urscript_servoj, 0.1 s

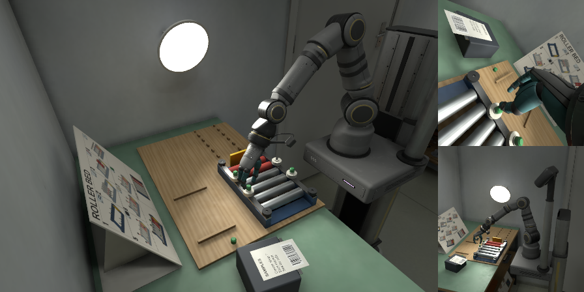R joints 41 16 40 119 10 14 -31, 502 13 115, 0 0 -100, 96 27 0, 15, tips 13 20 104, 13 59 106, 6 37 62. Torso joints 476. Base. Camera 850 507 647, -38 -74 -55, -88 48 -4
servoj([0.7212, 0.2869, 0.6941, 2.0747, 0.1813, 0.2446, -0.5425])
rq_move(207)
set_thumb([0.013, 0.020, 0.104])
set_index([0.013, 0.059, 0.106])
set_middle([0.006, 0.037, 0.062])
set_torso([0.476])
set_base([0.000, 0.000, 0.0000])

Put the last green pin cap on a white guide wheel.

servoj([0.5206, 0.5499, 0.6110, 1.8182, 0.0332, 0.2896, -0.5690])
rq_move(208)
set_index([0.013, 0.058, 0.105])
